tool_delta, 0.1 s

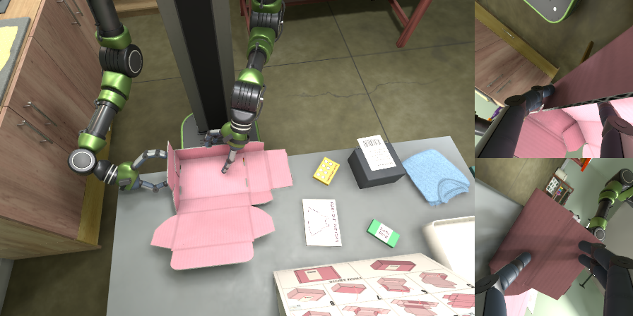R -258 739 348, 97 6 23, -10 -76 64, 73, tips 0 -44 146, 12 45 147, -12 45 147. L -117 771 427, -65 76 -1, 48 40 -78, 75, tips 0 76 145, 12 -7 148, -12 -26 147. Base. Camera 819, -4 89 46, 100 5 0

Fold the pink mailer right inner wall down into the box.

R474468498505506494505t500496500i500500500m500500500 L510502510506502494502t500503498i500502499m500500500 B500500500
